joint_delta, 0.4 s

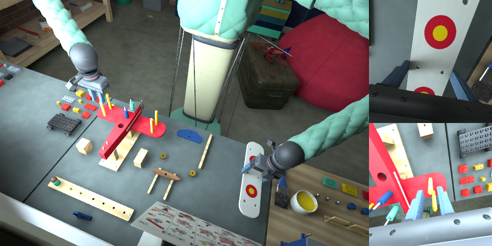R joints 60 64 -81 121 69 -81 -122, 607 -317 200, 0 -1 -100, 0 -100 1, 28. L joints 80 66 -118 108 -96 46 -136, 617 398 73, 1 -23 -97, -5 97 -23, 85. Torso joints 840. Base. Camera 1080 187 854, -60 -15 -78, -35 93 9

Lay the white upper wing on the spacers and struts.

R532469518410540482433500 L546468515581458574767490 T501 B500500500
